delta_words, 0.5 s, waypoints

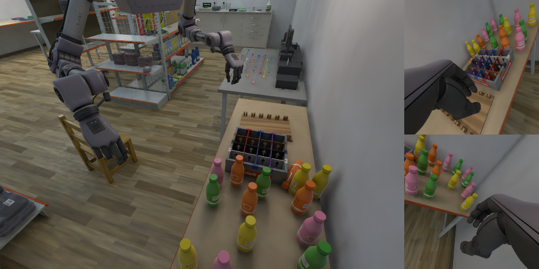R -276 424 435, 0 100 0, 74 0 -67, 39, tips 15 19 125, 23 74 125, 5 74 125, -11 40 66, -27 38 60. L 149 429 1007, -6 99 -11, -59 5 81, 20, tips 15 -29 124, 22 -64 125, 5 -65 125, -11 -41 66, -27 -38 60. Base. Camera 1496, -1 62 78, 100 2 0

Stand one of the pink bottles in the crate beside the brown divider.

R right 1 tipaway 0 open 1t500500500i500500500m500500500r500500500l500500500 L right 1 tipaway 0 open 1t500500500i500499500m500500500r500500500l500500500 B468429684
